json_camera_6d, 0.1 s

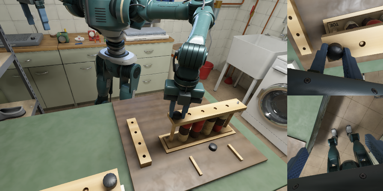R -419 -286 601, -4 79 61, -81 -38 44, 110. L 114 63 514, -4 79 61, 99 11 -7, 29. Base. Camera 544, 4 -79 -61
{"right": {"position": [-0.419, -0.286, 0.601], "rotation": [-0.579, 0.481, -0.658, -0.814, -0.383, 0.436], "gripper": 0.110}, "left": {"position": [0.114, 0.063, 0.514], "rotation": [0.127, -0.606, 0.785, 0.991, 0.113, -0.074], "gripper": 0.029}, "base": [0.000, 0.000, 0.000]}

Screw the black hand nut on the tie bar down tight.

{"right": {"position": [-0.419, -0.286, 0.601], "rotation": [-0.579, 0.481, -0.658, -0.814, -0.383, 0.436], "gripper": 0.110}, "left": {"position": [0.114, 0.063, 0.514], "rotation": [0.119, -0.607, 0.786, 0.992, 0.107, -0.067], "gripper": 0.039}, "base": [0.000, 0.000, 0.000]}
